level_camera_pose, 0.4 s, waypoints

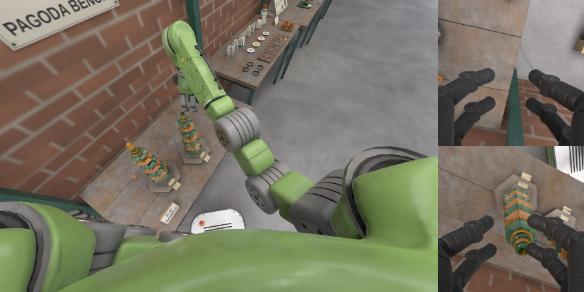R -115 473 471, -1 100 1, -10 1 -99, 36, tips 18 -26 147, 18 26 147, -18 25 146, -18 -26 147. L -516 634 -4, 0 100 1, -35 1 -94, 36, tips 18 26 146, 18 -26 146, -18 -26 147, -18 26 147. Base. Camera 912, 0 87 49, 100 0 0
R471618368499600501490501401036t500500500i500500500m500500500r500500500 L371658249500600501465501406036t500500500i500500500m500500500r500500500 B500500500

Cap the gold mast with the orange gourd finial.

R507632370500600500454500411036 Li500499500r500499500
